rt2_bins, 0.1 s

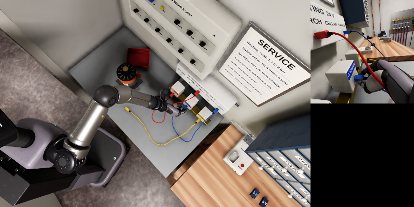R 557 -430 90, 76 -39 -53, -46 -89 0, 0, tips 6 38 101, 12 56 106, 6 37 53, -8 36 47. Base. Camera 233 -443 1154, 23 14 -96, 53 -85 1

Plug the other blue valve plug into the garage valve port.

0 126 127 128 128 128 128 255 127 123 132 126 133 133 128 128 129 128 128 128 128 128 128
